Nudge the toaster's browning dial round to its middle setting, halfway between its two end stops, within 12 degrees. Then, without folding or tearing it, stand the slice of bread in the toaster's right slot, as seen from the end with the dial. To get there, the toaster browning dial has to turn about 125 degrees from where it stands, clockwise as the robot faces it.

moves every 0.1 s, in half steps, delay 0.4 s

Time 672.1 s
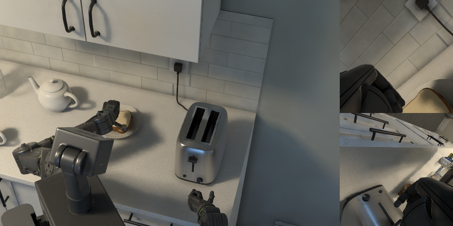C546 R532859507536523591413543524025t512513605i513565605m506537562r491534556l482533550e538843390 L449876623506589546485546412000t518463568i514460604m505463562r492466555l481468550e379848537

L501542521488500502500
L501542510490500501500
L501538502492502501500
L498528488
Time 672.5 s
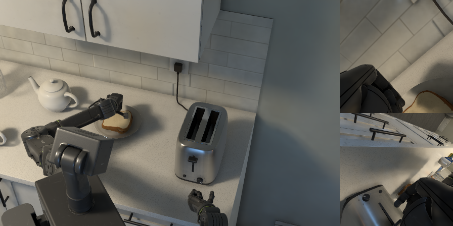C546 R532859507536523591413543524025t512513605i513565605m506537562r491534556l482533550e538843389 L450882634506595532482532407000t518463568i514460604m505463562r492466555l481468550e386840548

L494514477
L492506463498500501500
L489500455e474498485
L489500449496500501500
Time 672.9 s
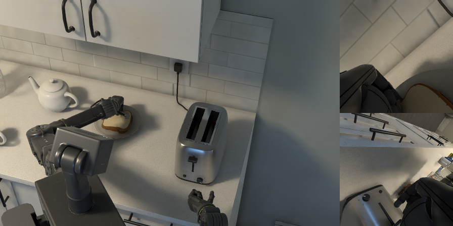C546 R532859507536523591413543524025t512513605i513565605m506537562r491534556l482533550e538843389 L451889636505596526481526405000t518463568i514460604m505463562r492466555l481468550e389840551

L489498447496500501500
L488498445496500501500i500501500
L487498443
L487498443498500501500t499500500
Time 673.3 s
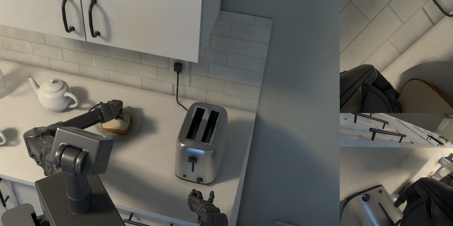C546 R532859507536523591413543524025t512513605i513565605m506537562r491534556l482533550e538843389 L450890631505597525481525405000t518463567i514459605m505463562r492466555l481468550e387841549

L489496447
L491488461i500501500
L496476474500500500500i500501500
L497460484506500498500
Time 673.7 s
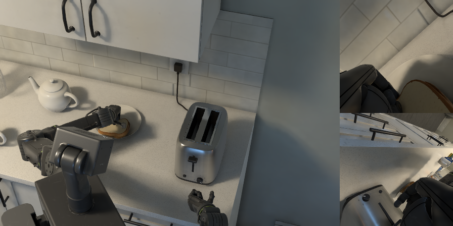C546 R532859507536523591413543524025t512513605i513565605m506537562r491534556l482533550e538843389 L448890623504597523481524405000t518463567i514459605m505463562r492466555l481468550e382841545

L498444488512500498500t501500500
L497426484518500496500e479494486
L496414480524500496500e477496480
L496422480522500495500i500499500e479498482
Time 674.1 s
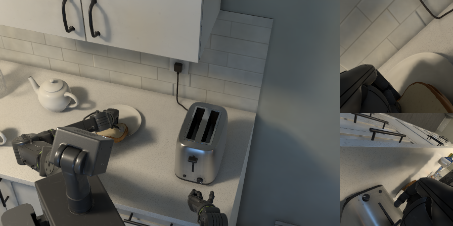C546 R532859507536523591413543524025t512513605i513565605m506537562r491534556l482533550e538843390 L447888617504597523481523405000t517463567i514460605m505463562r492466555l481468550e378842541

L496440482518500496500
L498462488
L498480494
Li500499500
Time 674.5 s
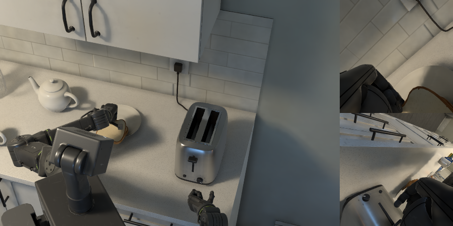C546 R532859507536523591413543524025t512513605i513565605m506537562r491534556l482533550e538843390 L446877615506594532481533407000t518463567i515461604m505463562r492466555l481468550e375841539

hold
Li500499500
L499498496i499498501
hold
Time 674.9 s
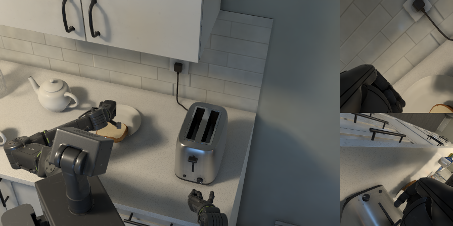C546 R532859507536523591413543524025t512513605i513565605m506537562r491534556l482533550e538843390 L446871614507592538482538409000t518463567i515462604m505463562r492466555l481468550e373841537

Lt500500506i499491502
Lt498507524i498476504
Lt496527536i497463503
Lt496542529i499458498l501500500
Lt497541513i500468496
Lt499524501
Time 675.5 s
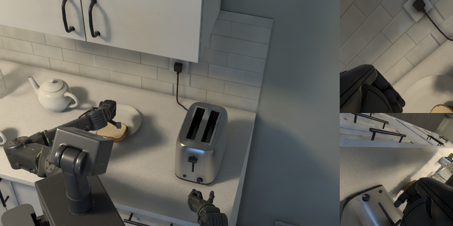C546 R532859507536523591413543524025t512513605i513565605m506537562r491534556l482533550e538843390 L446871614507592538482538410000t518463568i514460605m505463562r492466555l481468550e373841537

Lt499510498
Lt499504499
hold
Lt500501500
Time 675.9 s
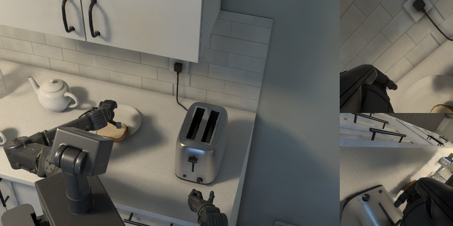C546 R532859507536523591413543524025t512513605i513565605m506537562r491534556l482533550e538843390 L446871614507592538482538410046t514500605i513419606m505463562r492466555l482468550e373841537

hold
L499498496t501497501i500503501
L498496488504498501500t500492501i500509501
L496494476508498499500t500489501i500512501
L494492451516496497500t500488500i500510500
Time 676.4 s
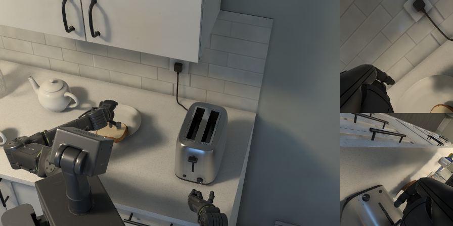C546 R532859507536523591413543524025t512513605i513565605m506537562r491534556l482533550e538843390 L446871614507592538482538410060t512511603i513412604m505463562r492466555l482468550e373841537

L491488427524494496500t500489500
L487484403532492496500t500488500i500507499e479546412
L486480387538490494500t500486500i500510500e478550396
L487480384538490494500t500488500i500511500e482546390
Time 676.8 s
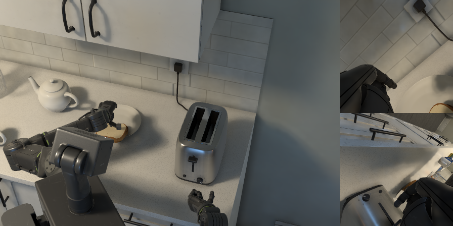C546 R532859507536523591413543524025t512513605i513565605m506537562r491534556l482533550e538843390 L446870612507591540482541410045t513501605i513423607m505463562r492466555l482468550e373842536

L486482395535492492500t500490500i500512500e488540394
L490484419528494495500t500501500i500502500
L493490441520496496500t500493498i501510498m500500499r500500499l500499499
L497494465t500499500i500503500m500500501r500501500l500499500
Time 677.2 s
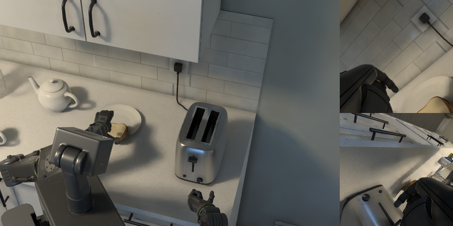C546 R532859507536523591413543524025t512513605i513565605m506537562r491534556l482533550e538843390 L444868598507583555487556418026t513486605i513433606m505463562r492466555l482468550e370849523

Lt500497500i500503500
L497498492t500497500i500503500m500500501
Lt501483496i502517495m500500498r500499498l500500499
Lt500498500i500503500m500500499r500499500l500501500
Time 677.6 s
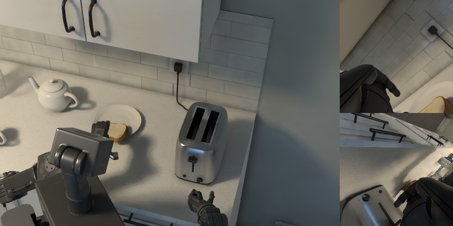C546 R532859507536523591413543524025t512513605i513565605m506537562r491534556l482533550e538843390 L443865586507574567492567427014t513480604i513443605m505463562r492466555l482467549e368854509

Lt500503501i499495501
L499500498t499508502m500500501
L499510503
L497524509503502501500
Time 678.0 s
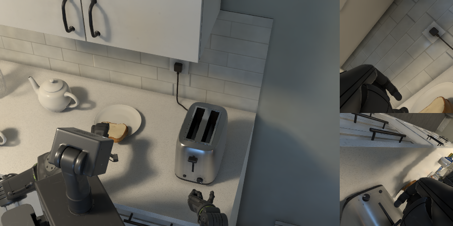C546 R532859507536523591413543524025t512513605i513565605m506537562r491534556l482533550e538843390 L442865585507573568492568427000t513471603i514453603m505463562r492466554l482467549e368855507

L495540516504506501500
L494554521504508501500e500500494
L495560523504508499500e503502495
L495562523504508499500e505506496
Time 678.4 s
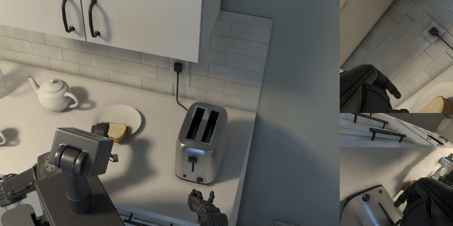C546 R532859507536523591413543524025t512513605i513565605m506537562r491534556l482533550e538843390 L443866585508573568492568427011t513477604i513444605m505463562r492466555l482468550e368855506

L497550522
L498538520502504499500
L499526517
L501520515
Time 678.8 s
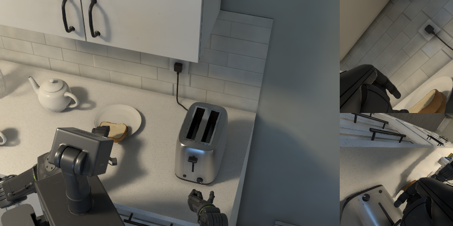C546 R532859507536523591413543524025t512513605i513565605m506537562r491534556l482533550e538843390 L442874589510571569489570430011t512477605i513444605m505463562r492466555l482468550e368855505

L501516515
L501514515
hold
L499504504
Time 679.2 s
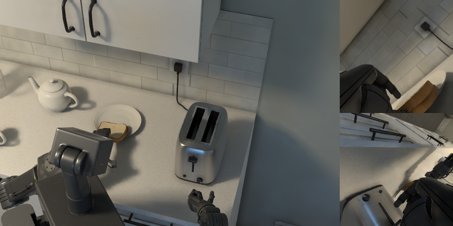C546 R532859507536523591413543524025t512513605i513565605m506537562r491534556l482533550e538843390 L442881592512570570488571431011t512477605i513444605m505463562r492466555l482468550e370857505

hold
Lt500497500i500503500
Lt500494500i500505500
Li500505500
